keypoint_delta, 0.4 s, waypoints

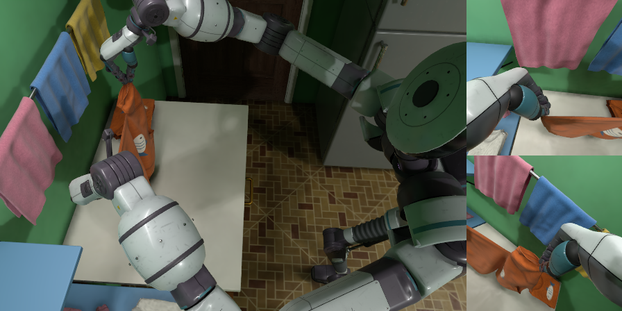R -322 723 816, 0 100 0, -99 0 -12, 0, tips 19 48 154, 27 61 154, 6 61 155. L -340 815 484, 4 86 51, 92 -22 31, 0, tips 20 -50 154, 30 -61 154, 5 -63 156. Base. Camera 1963, 1 81 59, 100 -1 0

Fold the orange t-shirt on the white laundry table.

R500500500499499501499499501t505530488i502481492m501491495 L500500499t502485495i499509497m501507497 B500500500
